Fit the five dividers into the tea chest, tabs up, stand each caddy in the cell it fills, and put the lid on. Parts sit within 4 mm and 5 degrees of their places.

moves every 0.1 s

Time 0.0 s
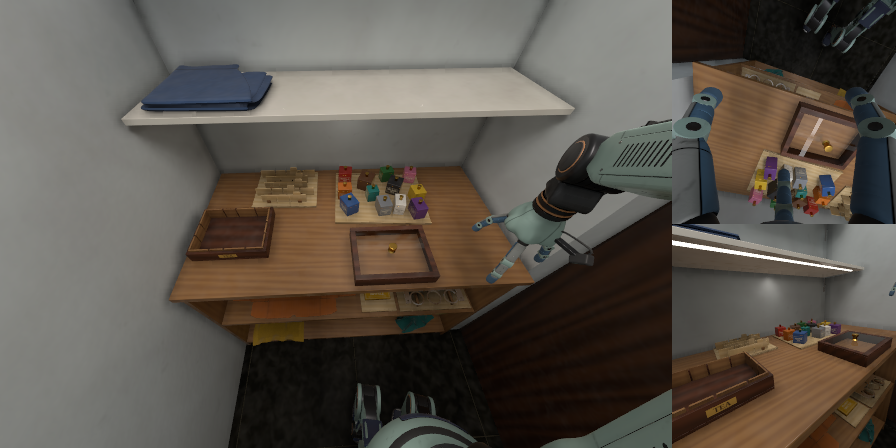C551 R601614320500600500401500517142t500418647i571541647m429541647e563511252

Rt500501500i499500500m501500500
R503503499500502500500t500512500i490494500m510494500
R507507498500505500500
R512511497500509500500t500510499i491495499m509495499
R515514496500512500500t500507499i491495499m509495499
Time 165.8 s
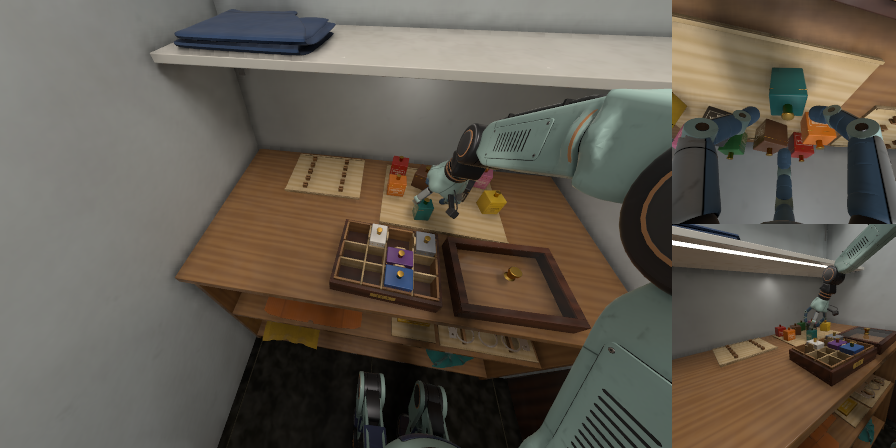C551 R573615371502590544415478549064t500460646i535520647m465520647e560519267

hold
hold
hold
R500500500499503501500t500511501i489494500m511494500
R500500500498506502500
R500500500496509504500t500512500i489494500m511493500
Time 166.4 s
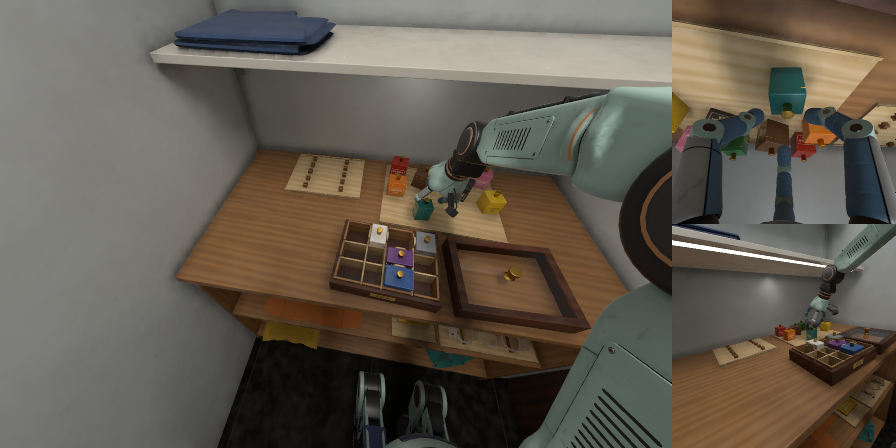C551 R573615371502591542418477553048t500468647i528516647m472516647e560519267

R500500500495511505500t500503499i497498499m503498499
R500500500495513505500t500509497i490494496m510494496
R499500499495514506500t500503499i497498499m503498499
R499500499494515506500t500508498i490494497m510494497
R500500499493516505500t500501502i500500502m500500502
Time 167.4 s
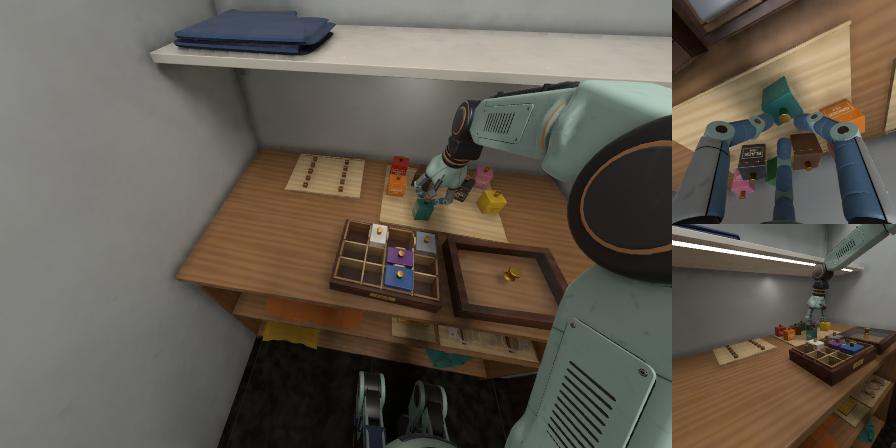C551 R573615370502598521463481591027t500478647i519511646m482511646e560525275

R500500499494515503500
R500500500495512502500
R500500500497510501500
R500500500498507501500
R500500500498505501500
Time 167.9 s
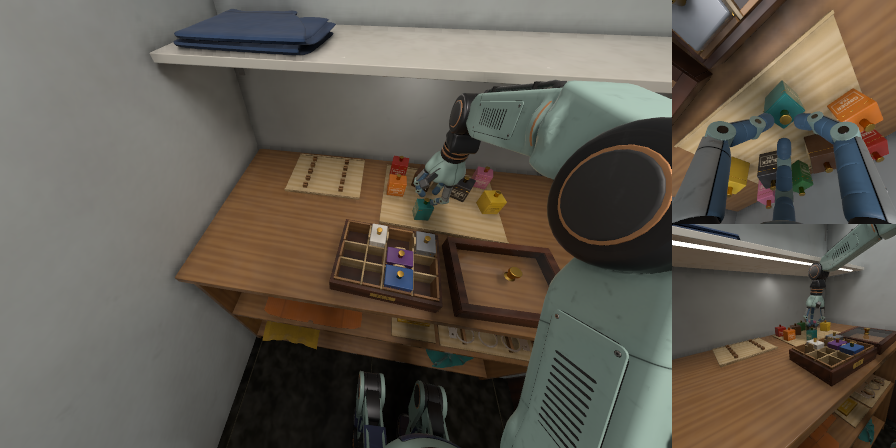C551 R573615369502599513484487598028t500478647i519511646m481511646e560528278

hold
hold
hold
hold
hold
R499503501498500500500t500506500i496498500m504498500
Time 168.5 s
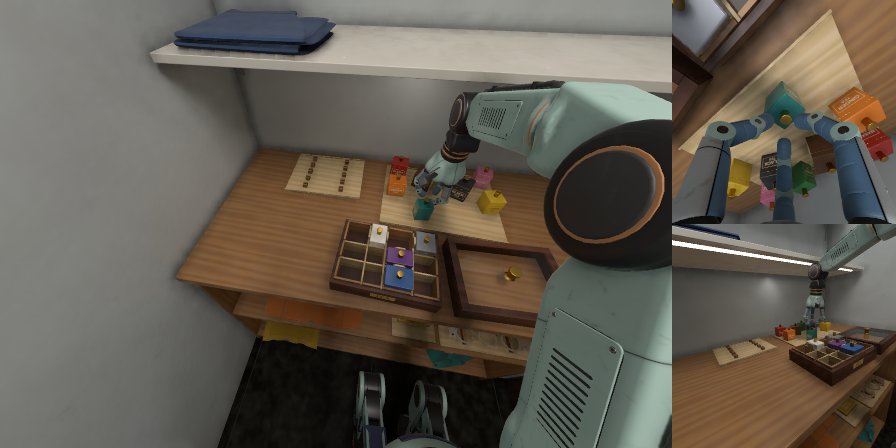C551 R573615370502599512487489598028t500478647i519511646m481511646e560528279

R498507502496500501500
R498510503494500501500t500506500i496498500m504497500
R499512502493500501500t500506500i496498500m504497500
R499510501494500501500t500506500i496498500m504497500
R499507500496500501500t500506500i496497500m504498500
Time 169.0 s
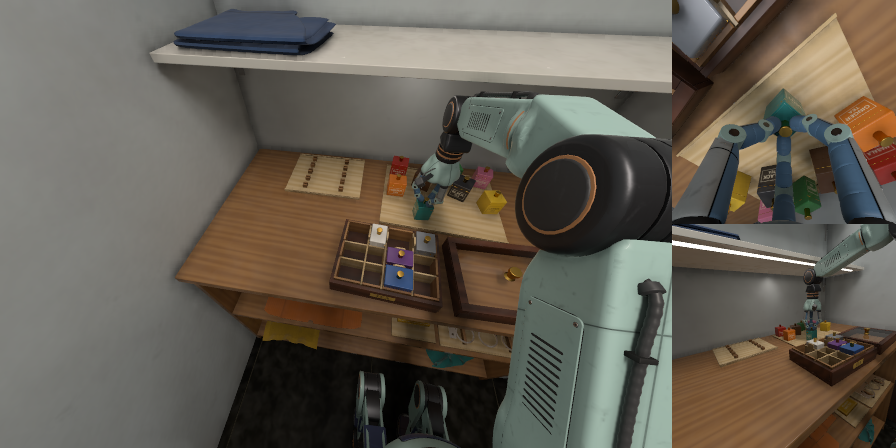C551 R572620370500600501487499599013t500488647i514508647m487507647e561534285

R500503500498500500500t500502499i499499499m501499499
Rt500504497i494497496m506497496
R500501501t500508495i489494493m511494493
R499499500t500510494i487492492m514492492
R498491496501499500500t500509495i488493493m513493493
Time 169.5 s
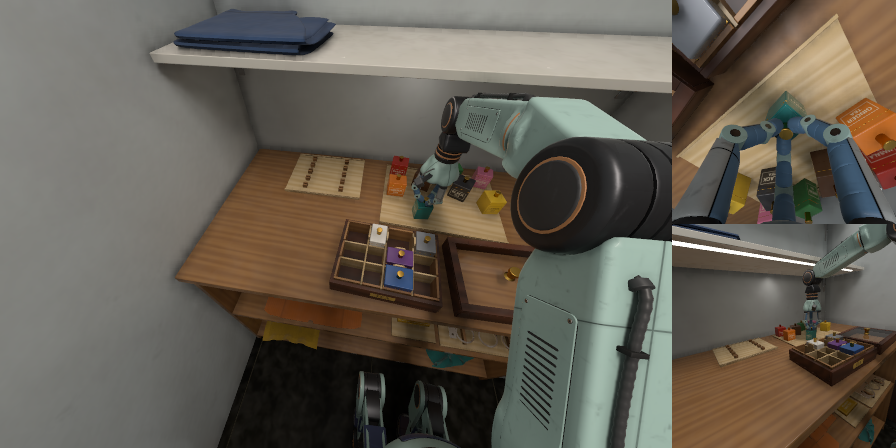C551 R572620370500600500487500599008t500490645i512507645m489506645e561535286

R496483491503497500500
R490479481507494499500t500508496
R484480470510492498500
R481480462512490497500
R479480459513488496500
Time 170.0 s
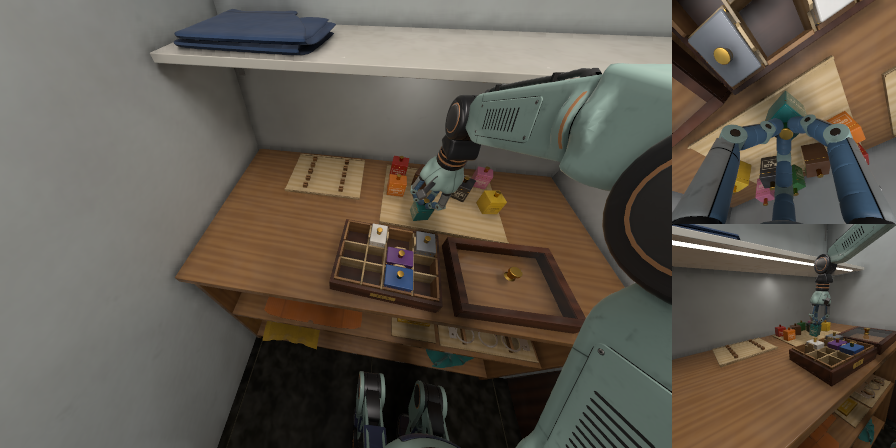C551 R566611359502599515475486596008t500490645i512507645m489506645e558520267

R477481459512486495500
R478484462508484495500
R479489471503483495500
R480493479499482495500i487494494
R482497486496482496500
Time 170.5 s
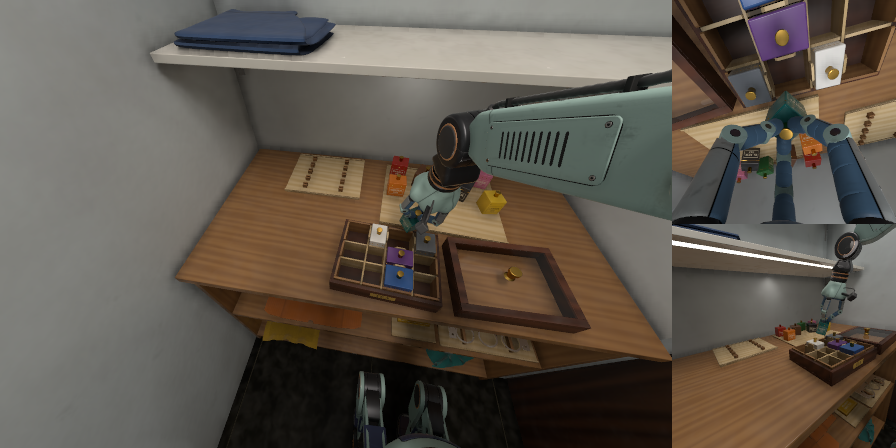C551 R553603341505596528443480580008t500490645i512507645m489506645e555509243

R484499490494482496500
R484501492493482496500
R484501492493482497500
R484500492494482498500
R484500491494482498500
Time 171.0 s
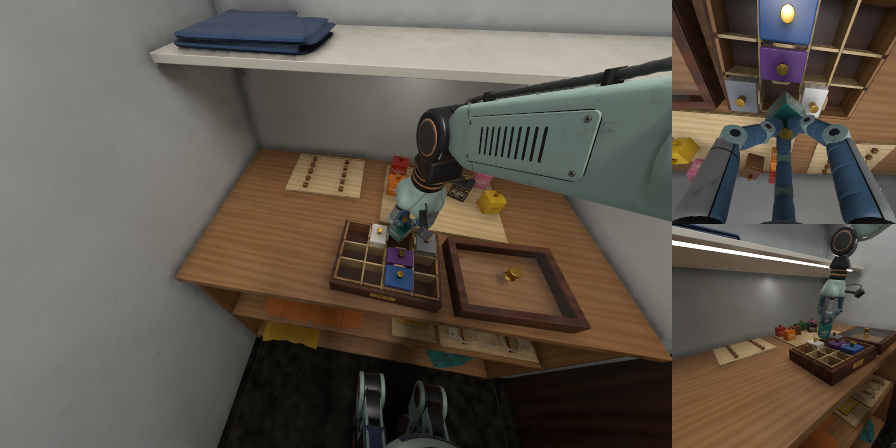C551 R544603336503598518419492557008t500490645i511507646m489506645e554509244

R484501491494481498500
R484501492494481498500
R484500492494482498500
R484500491494482499500
R485500492494482500500
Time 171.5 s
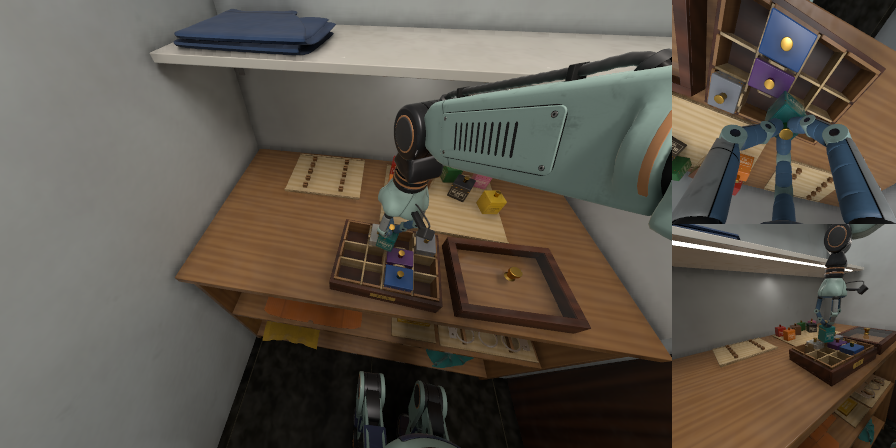C551 R535603331501600507403499526008t500490645i511507646m489506645e553510246

R485500493495483500500i487495493m513494493
R487501494496486500500
R490502494496488500500
R494502496497492501500
R496502498498495501500
